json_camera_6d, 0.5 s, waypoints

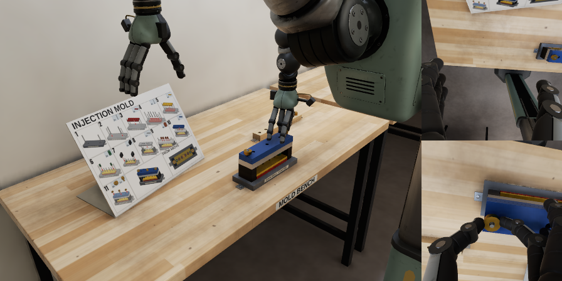R 255 -39 1235, 4 90 44, -54 39 -74, 18, tips 0 -19 145, 23 78 145, 0 17 147, -23 79 144. L -129 -143 839, 4 89 45, 72 -33 60, 126, tips 0 76 145, 23 -74 147, 0 -74 147, -23 -74 147. Base. Camera 655, -4 -89 -45
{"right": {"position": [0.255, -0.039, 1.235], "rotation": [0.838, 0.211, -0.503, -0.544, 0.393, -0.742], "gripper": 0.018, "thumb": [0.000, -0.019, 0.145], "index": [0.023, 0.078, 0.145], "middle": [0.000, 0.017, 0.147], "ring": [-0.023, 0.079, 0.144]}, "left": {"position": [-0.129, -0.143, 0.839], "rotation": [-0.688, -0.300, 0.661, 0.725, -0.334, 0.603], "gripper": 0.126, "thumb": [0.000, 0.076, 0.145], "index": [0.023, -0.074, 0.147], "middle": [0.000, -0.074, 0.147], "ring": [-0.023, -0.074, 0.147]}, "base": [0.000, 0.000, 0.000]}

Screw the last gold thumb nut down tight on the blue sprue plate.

{"right": {"position": [0.254, -0.040, 1.233], "rotation": [-0.108, 0.443, -0.890, -0.993, -0.016, 0.113], "gripper": 0.004, "thumb": [0.000, -0.002, 0.138], "index": [0.023, 0.078, 0.145], "middle": [0.000, -0.007, 0.136], "ring": [-0.023, 0.079, 0.145]}, "left": {"position": [-0.128, -0.143, 0.838], "rotation": [-0.688, -0.301, 0.661, 0.725, -0.333, 0.603], "gripper": 0.126, "thumb": [0.000, 0.076, 0.145], "index": [0.023, -0.074, 0.147], "middle": [0.000, -0.074, 0.147], "ring": [-0.023, -0.074, 0.147]}, "base": [0.000, 0.000, 0.000]}
